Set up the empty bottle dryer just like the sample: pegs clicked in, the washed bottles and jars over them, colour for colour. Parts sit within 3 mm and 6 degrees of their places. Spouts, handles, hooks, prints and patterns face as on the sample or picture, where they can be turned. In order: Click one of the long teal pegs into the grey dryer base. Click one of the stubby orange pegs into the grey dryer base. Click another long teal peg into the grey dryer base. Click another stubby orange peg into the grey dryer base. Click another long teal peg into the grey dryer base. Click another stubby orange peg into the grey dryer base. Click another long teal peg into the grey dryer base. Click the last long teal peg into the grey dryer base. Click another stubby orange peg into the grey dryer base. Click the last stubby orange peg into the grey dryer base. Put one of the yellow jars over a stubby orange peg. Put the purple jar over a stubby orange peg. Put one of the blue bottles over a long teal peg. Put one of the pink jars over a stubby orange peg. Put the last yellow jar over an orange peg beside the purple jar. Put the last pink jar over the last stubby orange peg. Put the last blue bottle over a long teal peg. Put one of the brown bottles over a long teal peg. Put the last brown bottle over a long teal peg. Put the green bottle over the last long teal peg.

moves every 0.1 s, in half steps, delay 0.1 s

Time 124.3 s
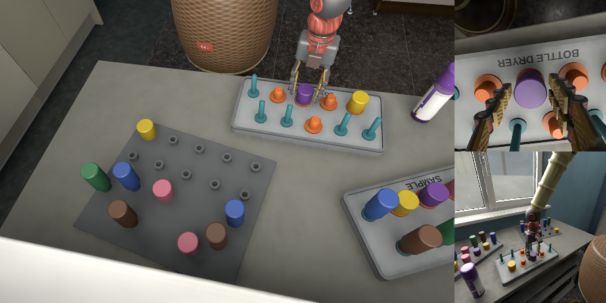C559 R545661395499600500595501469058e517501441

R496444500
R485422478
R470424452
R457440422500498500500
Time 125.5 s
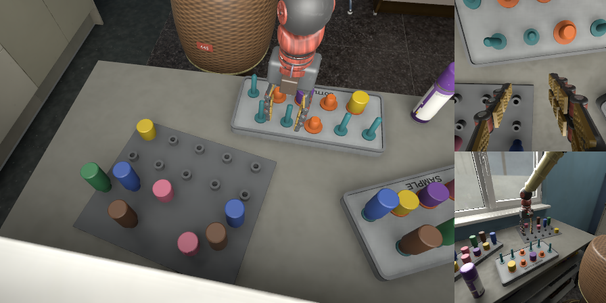C559 R521640352501600501596500470058e500502427

R444480399498500502500
R443482401
R443482401498498502500
R441490402
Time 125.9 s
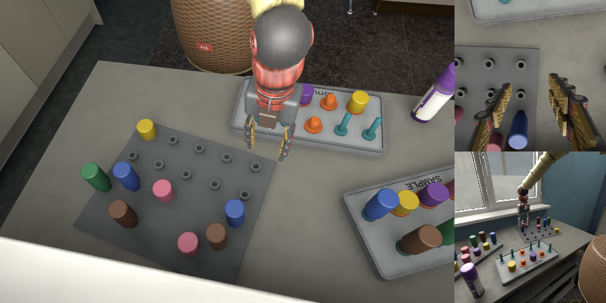C559 R509637330500600501596500471058e495510416

R443496403
R448506409
R455514422
R468520446
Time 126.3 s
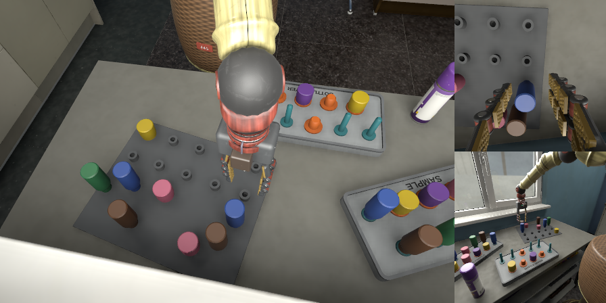C559 R498638310500600501596500471058e490523404

R480520469
R491512489
hold
hold
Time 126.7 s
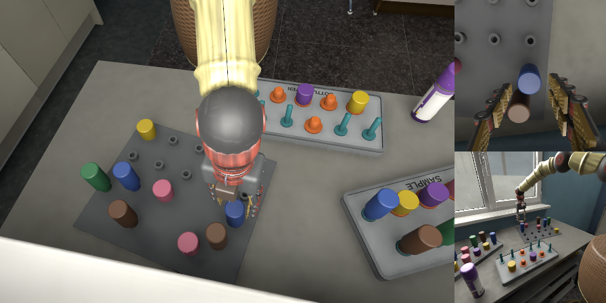C559 R494642304500600501596500471058e489528401

hold
R498520504
R498542504
R497552506500498500500
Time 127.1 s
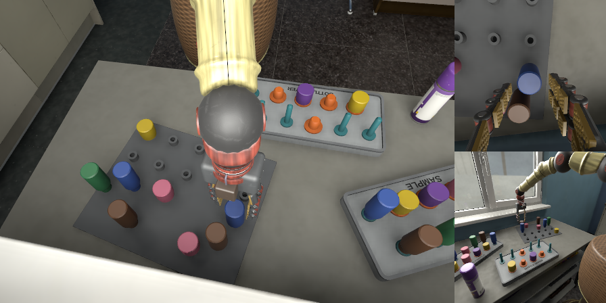C559 R494645304500600500596500471058e489530400

R498542502498498500483
R498530504
R497522506
hold
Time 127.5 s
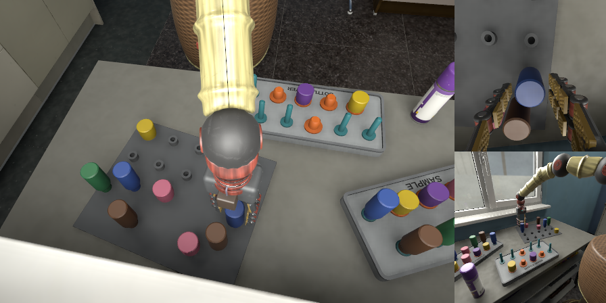C559 R494654304500600500596500472058e489534398

R500500504
hold
hold
hold
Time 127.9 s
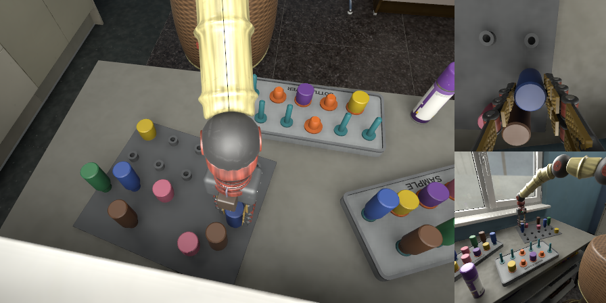C559 R494655304500600500596500472042e489534398

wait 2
R500472504
R503448506
R523428523
R549434548
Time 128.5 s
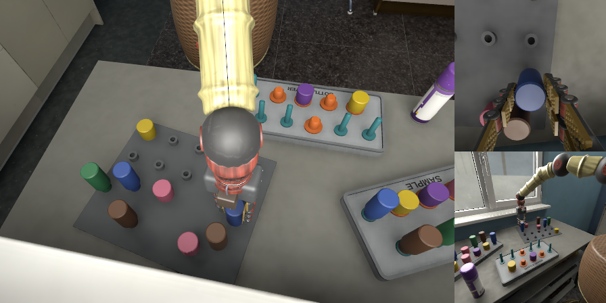C559 R494649304500600500596500472042e490528401

R569444565
R578456570
R580464572
R578464572
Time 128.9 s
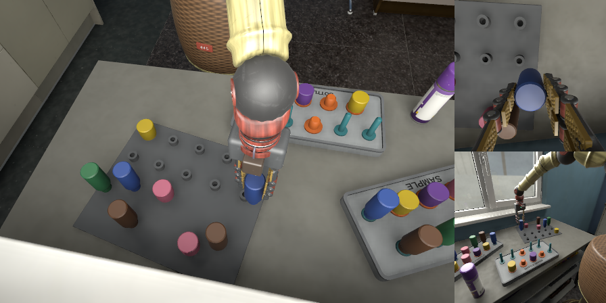C559 R509639317499600499596500472042e497515411

R576462572
R578462572
R578462572
R580464574
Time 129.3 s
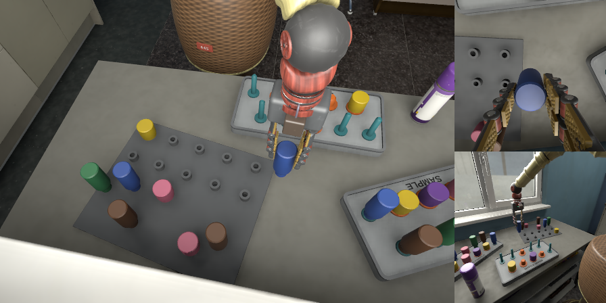C559 R525632331499600499596500472042e504506421

R580462574
R580464572
R580470572502498498500
R580480574
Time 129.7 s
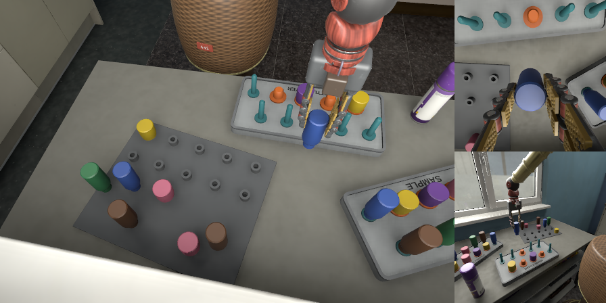C559 R542625345499600499596501472042e511499431

R582492574
R580500574
R572508567
R562514558
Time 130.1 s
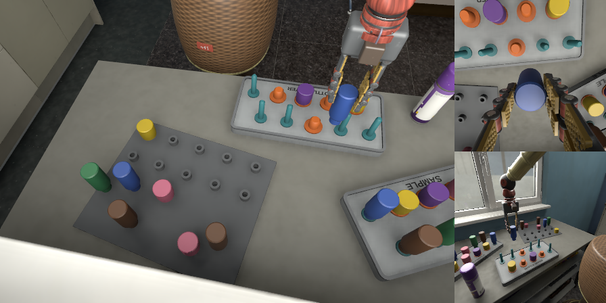C559 R558624360499600500596501473042e517496439

R543520541
R525520525
R509512511
R501502506
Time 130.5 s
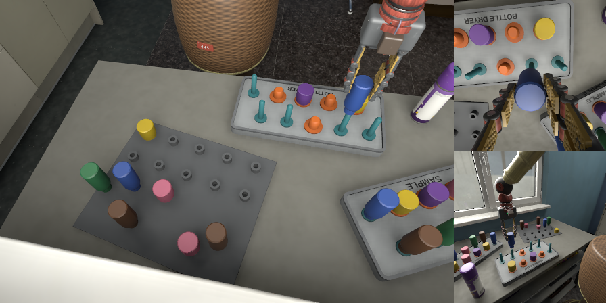C559 R567629367499600500596501473042e521497440

hold
hold
hold
hold
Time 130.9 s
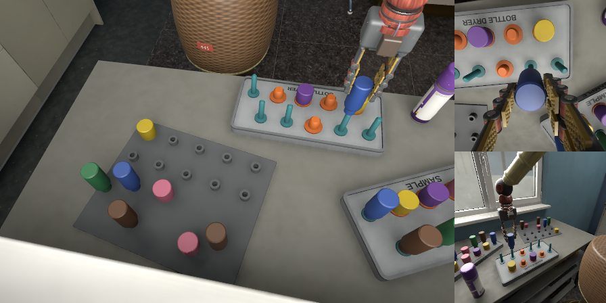C559 R567629367500600500596500473042e521497440

hold
R500520500
R500544500
R500564502
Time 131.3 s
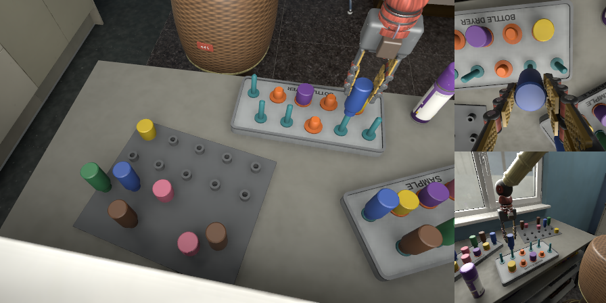C559 R567634367500600500596500473042e522500438

R500564500
R498558502
R498548504
R498532504
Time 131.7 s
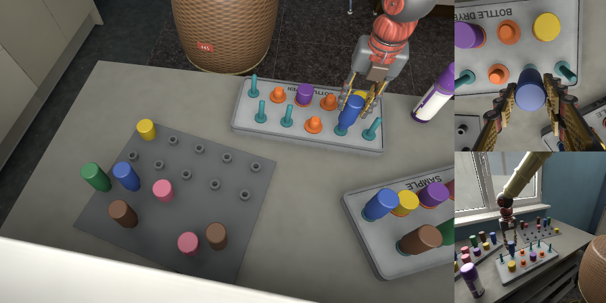C559 R567646366500600500596501473042e525506433

R500520504498500500513
R500508502
hold
hold
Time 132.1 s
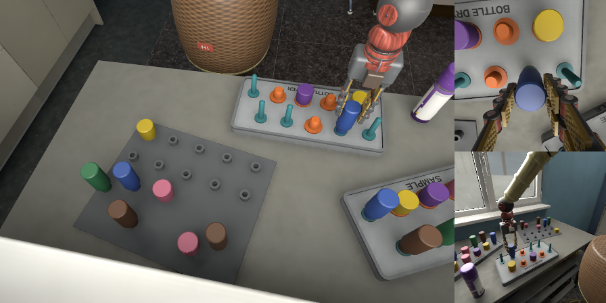C559 R567649366500600500596500473042e526508432

hold
hold
hold
hold
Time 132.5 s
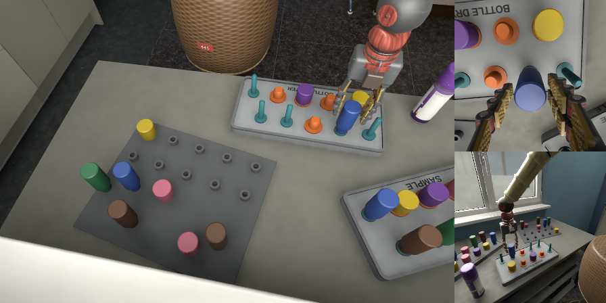C559 R567650366500600500596500473055e526508432

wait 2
R498470504
R496444503
R488414499
R472410495500498500506
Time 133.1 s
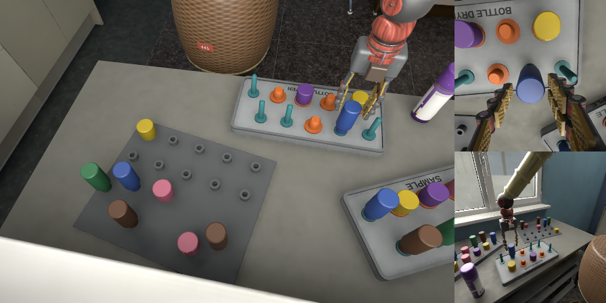C559 R566641366500600500596500473055e523503436

R444420481
R415448470502498500500
R398474462502496500500
R394490461
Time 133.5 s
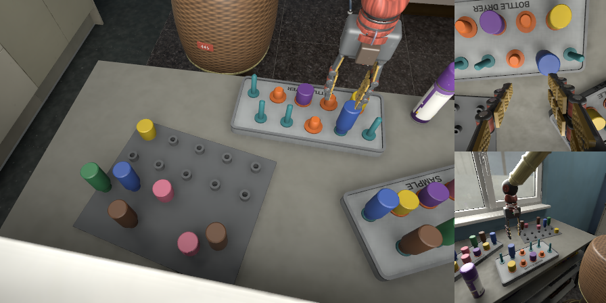C559 R551629360500600500597500475061e513496437

R396506463500496502500
R397516465
R397522465500496502500
R396524463
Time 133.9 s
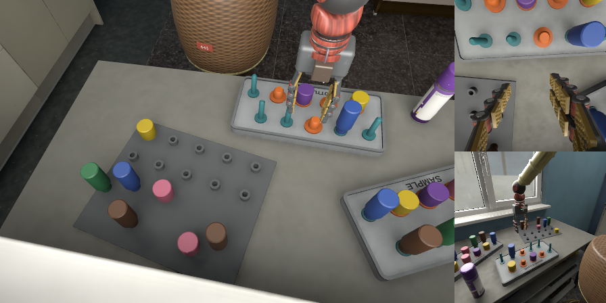C559 R530632353500600501597500477061e505498432

R396524463498496502500
R396524463498496502500
R397524465498496502500
R397524465500496502500
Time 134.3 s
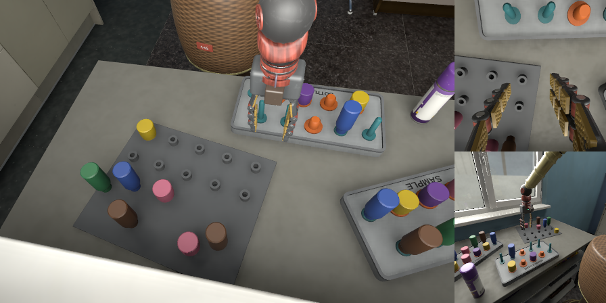C559 R509638345500600500598500480061e496501426

R398524464
R396524463498496502500
R396524463498496502500
R398522464498496502500
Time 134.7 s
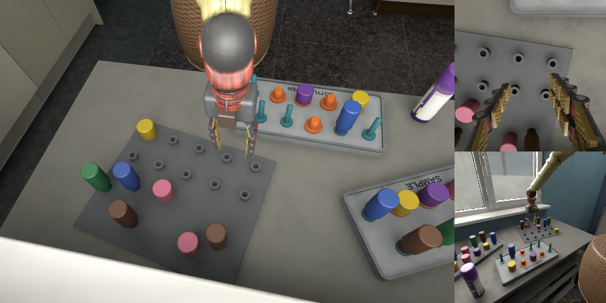C559 R488644337500600500599500483061e486507419

R398524464
R398522464498496502500
R398522464
R400522464498496502500
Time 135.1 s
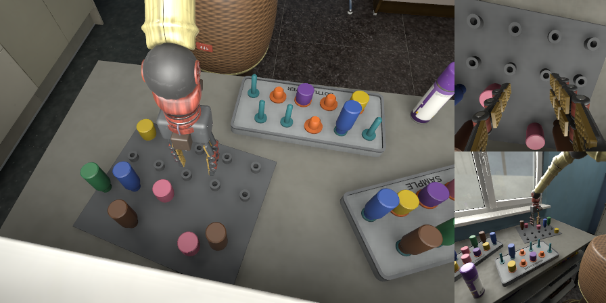C559 R467649329500600500599500485061e475514413

R407522469
R421522472500496500500
R444520481
R467520490
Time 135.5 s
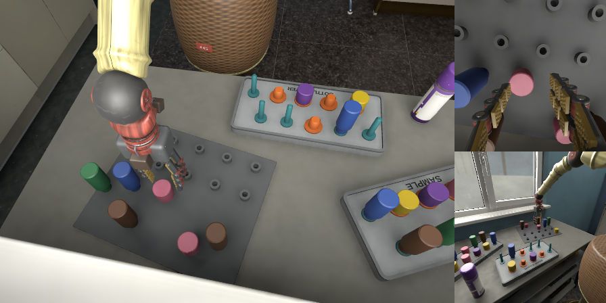C559 R451655323501600501599499488061e467523407

R486510496498500502500
hold
hold
hold
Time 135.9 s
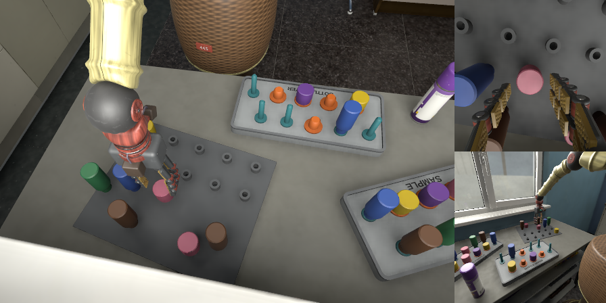C559 R449656322500600500599500488061e466524407

R497516506
R497534508
R499542508
R500534504498500500484
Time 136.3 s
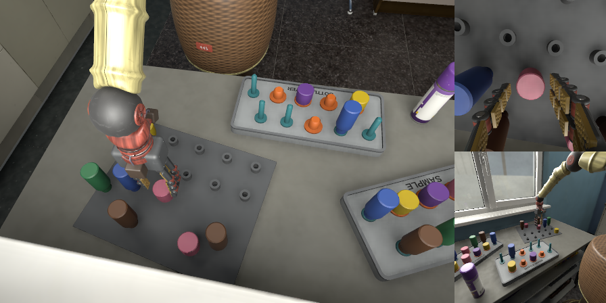C559 R449662323500600500599500488061e465527405

R500526504
R500516504
R498504504
R500500504
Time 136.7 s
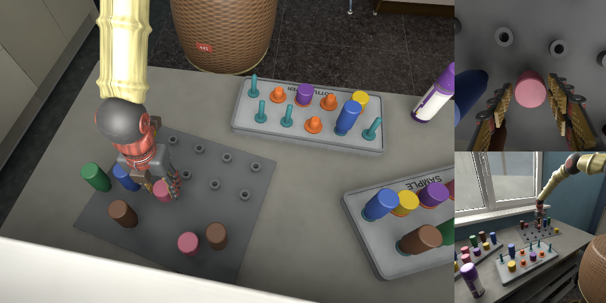C559 R449667323500600500599500488048e465530404

hold
hold
hold
R500472504
R503446506
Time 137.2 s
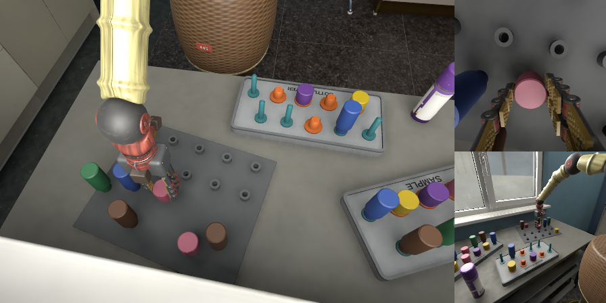C559 R449666323500600500599500488046e465529405

R528428519500494500500
R558436539500486500500
R582452552500482502500
R590466557502480500500
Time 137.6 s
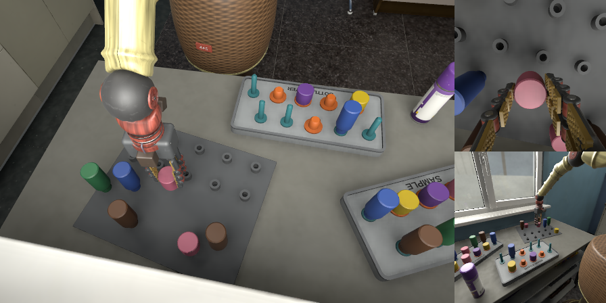C559 R459653329499600499600500495046e471517412

R594476560502480500500
R592478559502478498500
R594478560502478498500
R594476560500478498500
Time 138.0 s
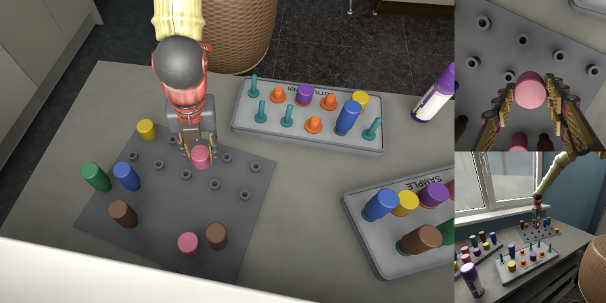C559 R478649341499600500599501510046e481508419

R596476560500480500500
R595476562500480500500
R594476560502480498500
R594476560502478498500
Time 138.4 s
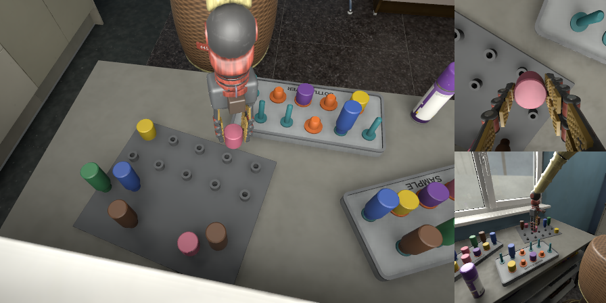C559 R498645352499600499597501525046e491501428

R594478560502478498500
R594478560500478498500
R594480560500480498500
R596484560500480498500
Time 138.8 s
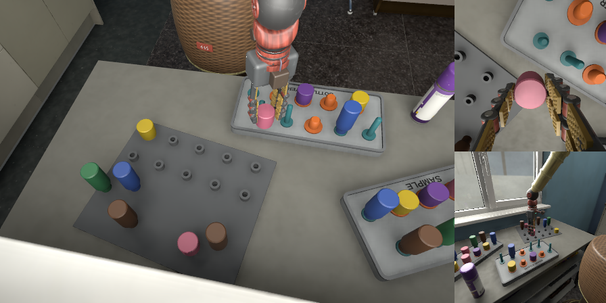C559 R518641364499600499592501539046e500496436

R596490560502478498500
R595494562502478498500
R596498560502478498500
R596502560500480498500
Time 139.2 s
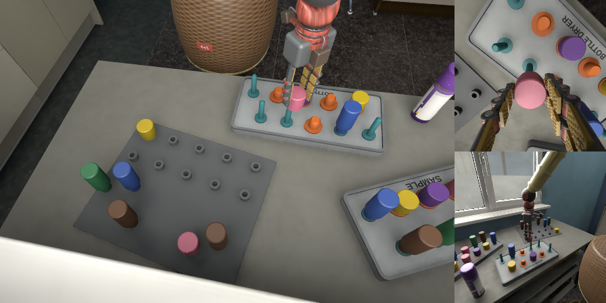C559 R538640376499600500585501553046e508494443

R594514560500480498500
R590526557500480498500
R577540550502482498500
R564544540502486498500
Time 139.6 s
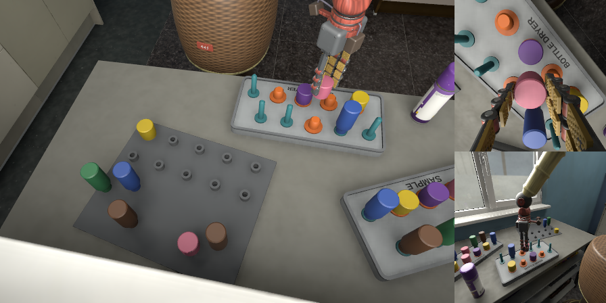C559 R556646387499600500577501564046e518496445

R545538528500490498500
R528528519500494498500
R511512509
R502502504
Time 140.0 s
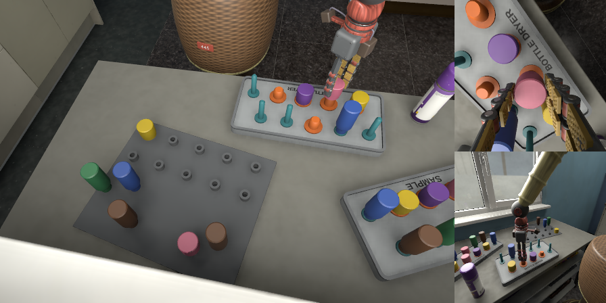C559 R563652391499600500574501568046e524500444

hold
hold
hold
R502514502
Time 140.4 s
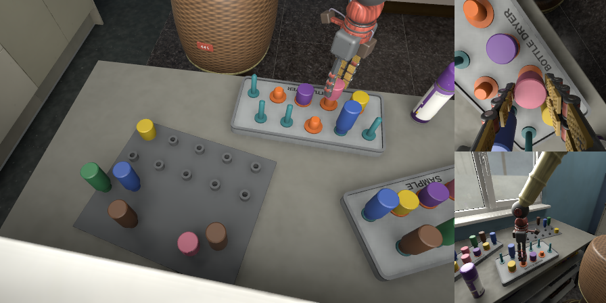C559 R563652391500600500574500568046e524500444

R502530500
R500538502
R500530500
R498522504
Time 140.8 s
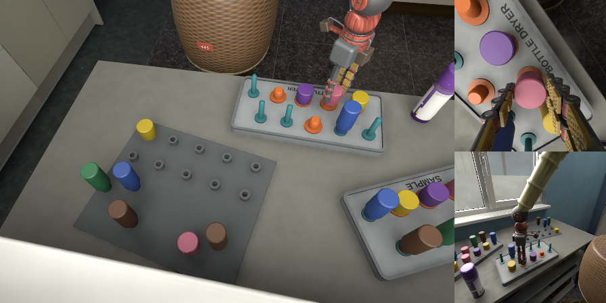C559 R563659390500600500574500568046e526505441

R498512504498498500512
R498504504
hold
hold
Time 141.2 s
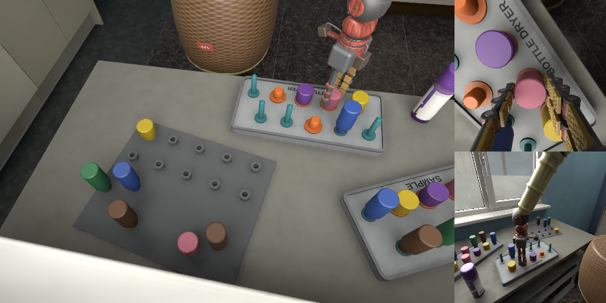C559 R563661390500600500573500568047e527506440

R500498502
hold
hold
hold
R498472502
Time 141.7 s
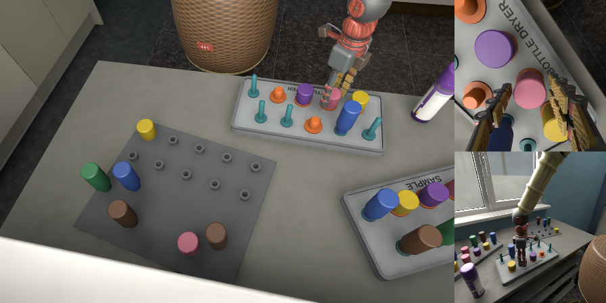C559 R563662390500600500573500568058e527506440

R494446501
R472426497
R444426495500500500503
R417442490
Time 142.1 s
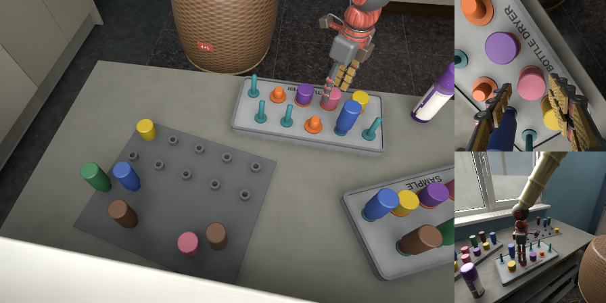C559 R560652390500600499573501568058e520498445

R399464486
R389484485
R389490483
R387496484
